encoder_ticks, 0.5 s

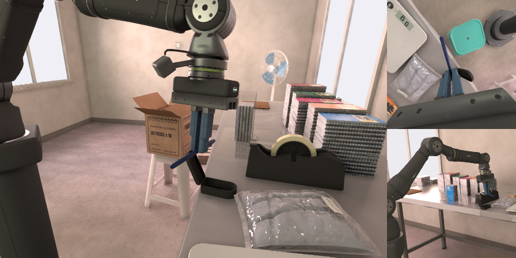R joints -35 57 45 -8 80 103, 623 380 123, 5 -13 -99, -92 -39 1, 7. Camera 933 161 275, -79 53 -30, 55 83 0
1654,2695,2559,1960,2963,3218,7

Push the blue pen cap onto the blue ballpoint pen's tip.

1618,2774,2415,1984,2940,2554,0
